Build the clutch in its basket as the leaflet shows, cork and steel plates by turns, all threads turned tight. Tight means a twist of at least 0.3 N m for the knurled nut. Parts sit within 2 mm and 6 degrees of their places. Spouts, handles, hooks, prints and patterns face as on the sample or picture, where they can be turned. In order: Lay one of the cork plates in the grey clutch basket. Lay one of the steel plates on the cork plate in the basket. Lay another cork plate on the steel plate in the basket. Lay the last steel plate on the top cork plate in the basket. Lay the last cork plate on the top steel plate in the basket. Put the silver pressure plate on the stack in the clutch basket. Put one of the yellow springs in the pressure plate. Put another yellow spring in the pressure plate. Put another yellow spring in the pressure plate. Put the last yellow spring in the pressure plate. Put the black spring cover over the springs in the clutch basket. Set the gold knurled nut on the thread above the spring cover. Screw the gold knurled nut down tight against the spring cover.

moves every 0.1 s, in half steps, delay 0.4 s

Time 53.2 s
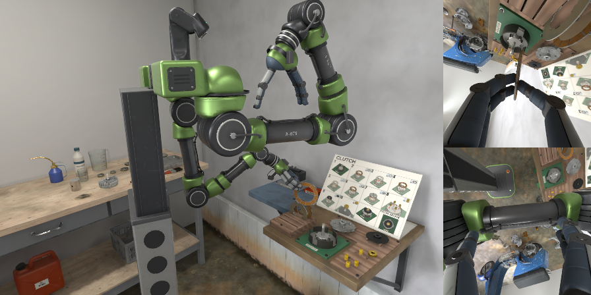C515 R540517446500600500594500535126t500425646i512574647m488574647e585541464 L581624539561560448554518583000t500506644i512492646m488492646e464627534

L505512470467462492500
L505512470467462490500
L505512470467462490500t500472482i500526485
L506512468467462490500
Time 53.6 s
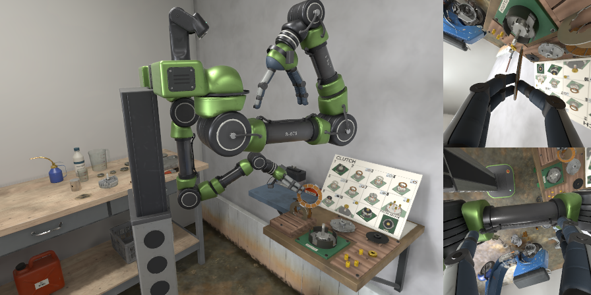C515 R540517446500600500594500535126t500425646i512574647m488574647e585541464 L582626534575547452536532588000t500506644i512492646m488492646e456627532

L506510468467462490500
L506512468467462490500
L505512470467462492500
L505512470467462492500
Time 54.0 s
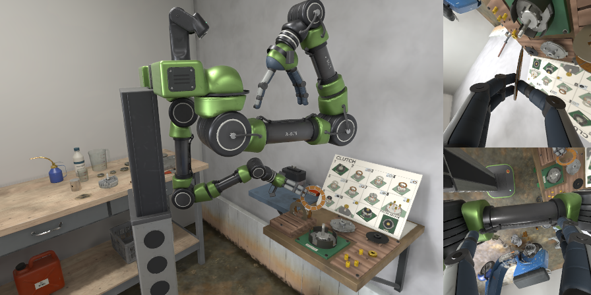C515 R540517446500600500594500535126t500425646i512574647m488574647e585541464 L584628529587533464517549586000t500506644i512492646m488492646e450627533

L505510470467462492500
L506510468467462490500
L508510469467462490500
L508512469467462490500
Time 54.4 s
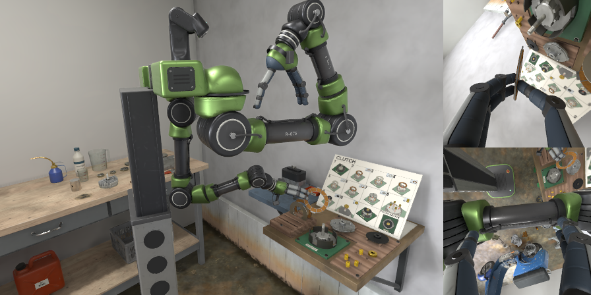C515 R540517446500600500594500535126t500425646i512574647m488574647e585541464 L586630524595523479502564577000t500506644i512492646m488492646e449627534

L507510471467462490500
L508510469467462492500
L508510469467464492500
L508510469467464492500
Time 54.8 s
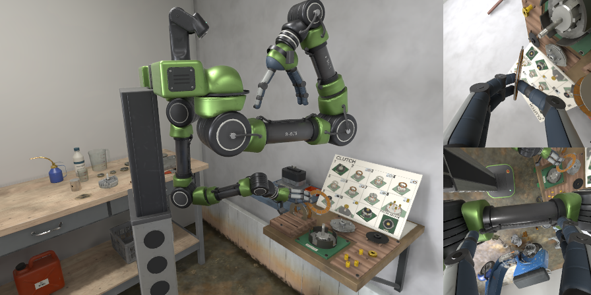C515 R540517446500600500594500535126t500425646i512574647m488574647e585541464 L587631520598517494491576565000t500506644i512492646m488492646e451627534

L508510469467462490500
L507510471467462490500
L508510469467462490500
L507510471467462492500
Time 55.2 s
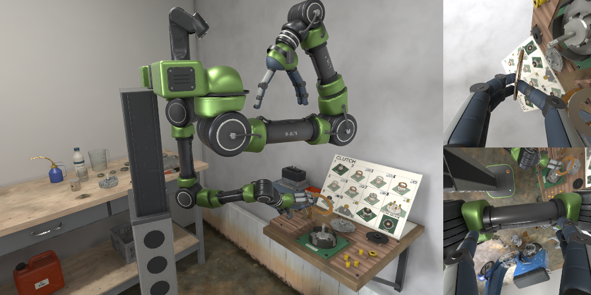C515 R540517446500600500594500535126t500425646i512574647m488574647e585541464 L589634515598512515482588544000t500506644i512492646m488492646e459627532

L508510469467462492500m500527484
L509508471467462492500
L508512469467464492500
L507518471467464492500
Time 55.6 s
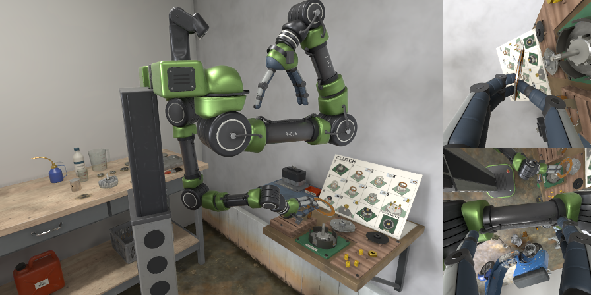C515 R540517446500600500594500535126t500425646i512574647m488574647e585541464 L590636510593512534480595522000t500506644i512492646m488492646e467627528

L507526475473470493500
L504536484480478496500
L501534492
hold
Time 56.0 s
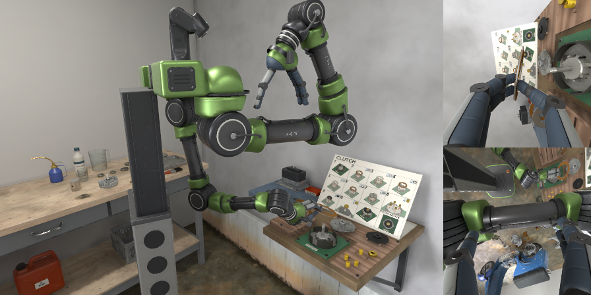C515 R540517446500600500594500535126t500425646i512574647m488574647e585541464 L592637506586515549482598502000t500506644i512492646m488492646e473625524

hold
hold
L498500502500500498500
hold
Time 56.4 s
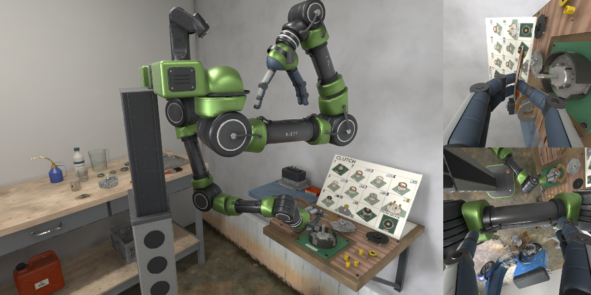C515 R540517446500600500594500535126t500425646i512574647m488574647e585541464 L593643504580519557484598490000t500506644i512492646m488492646e478624520

hold
hold
hold
hold
hold
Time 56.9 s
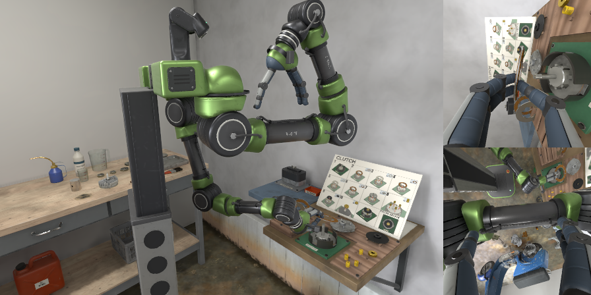C515 R540517446500600500594500535126t500425646i512574647m488574647e585541464 L593644504580518557485598490000t500506644i512492646m488492646e478624520

Lt500473483i500527484
L496496502
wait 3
L498512502
L498528502498498502500
L498550504498496504500
L498560504496496504500
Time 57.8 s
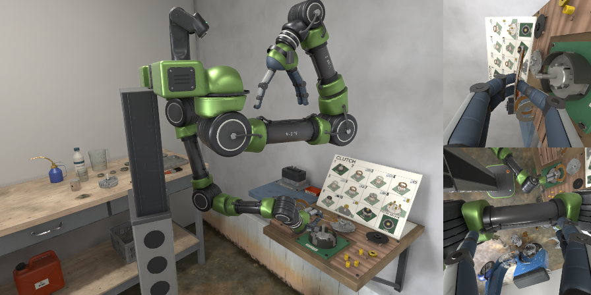C515 R540517446500600500594500535126t500425646i512574647m488574647e585541464 L593644504580518557485598490000t500507644i512492646m488492646e478624520

L496562502496498504500
L496554502496498504500
L496542502
L498534502
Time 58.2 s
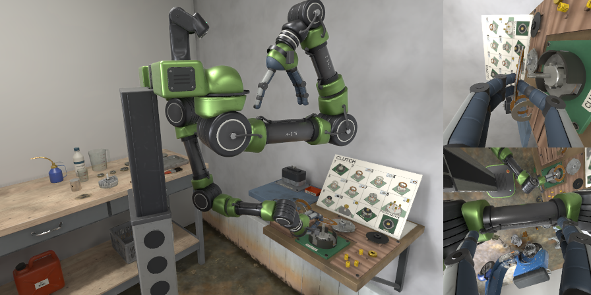C515 R540517446500600500594500535126t500425646i512574647m488574647e585541464 L593649504579520558484598489000t500507644i512492646m488492646e478624520

L498528502
L498526502
L498522500
L498520500
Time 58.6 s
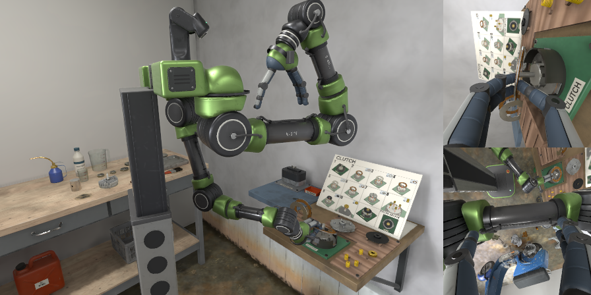C515 R540517446500600500594500535126t500425646i512574647m488574647e585541464 L592658504578522559483598486000t500507644i512492646m488492646e479624520

L498514500
Lt500479488i500521488m500521488
L498500502496500504500t500493497i500508497m500508497
L498496502493500509500t500501500i500499500m500499500
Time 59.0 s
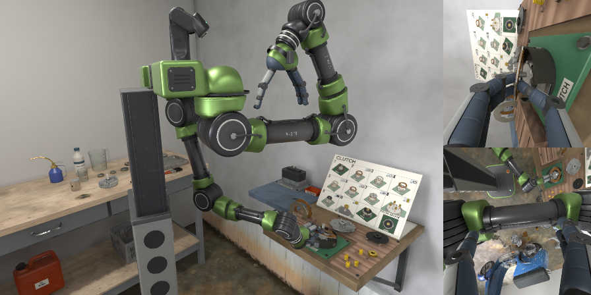C515 R540517446500600500594500535126t500425646i512574647m488574647e585541464 L592663504578522559482597486000t500507644i512492646m488492646e479624520

L500494502490500513500t500501500i500498500m500498500
L500496502488500515500t500502500i500497500m500497500
L500496502488500517500t500503500i500496500m500496500
L500498502488500517500t500511500i500490500m500490500
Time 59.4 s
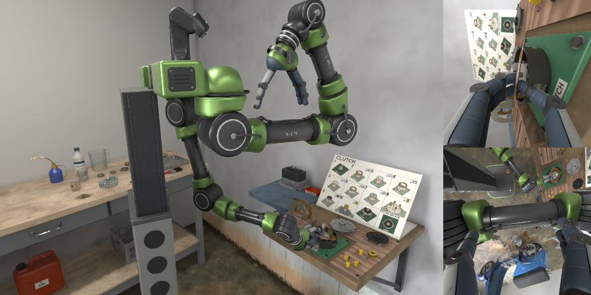C515 R540517446500600500594500535126t500425646i512574647m488574647e585541464 L592664504578524559481597485000t500508645i512492646m488492646e479624519

L500498502488500517500t500513500
L500500502486500516500t500512500m500494500
L498502502486500516500t500508500
L496504500488500515500
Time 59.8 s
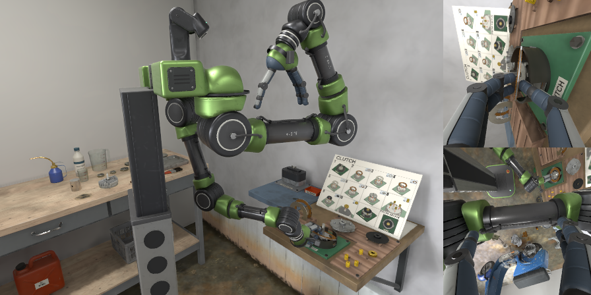C515 R540517446500600500594500535126t500425646i512574647m488574647e585541464 L593664505575534557473594479007t500512645i512488647m488488647e480623520

L490504497490500513500t500501500
L487504492493500509500
L483504490t500499500
L481506488498500504500
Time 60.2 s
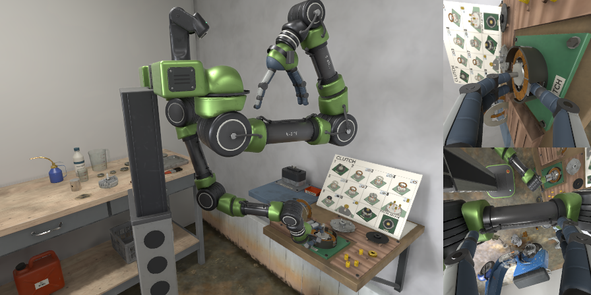C515 R540517446500600500594500535126t500425646i512574647m488574647e585541464 L593664505571546553463589472028t500526645i512480647m488480647e483623520

L481506488t500498500
L481506488
L479504490t500497501
L479504490
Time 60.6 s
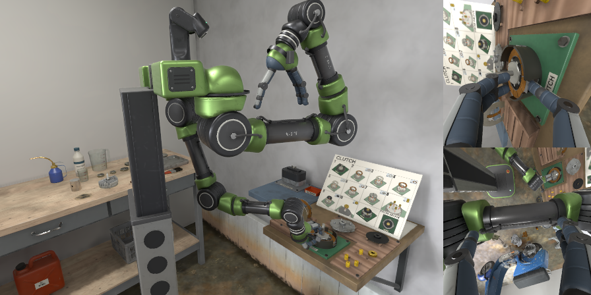C515 R540517446500600500594500535126t500425646i512574647m488574647e585541464 L591665504569551552460586469027t500525645i512480647m488480647e483623520

L483502492t500498500
hold
hold
L498498500
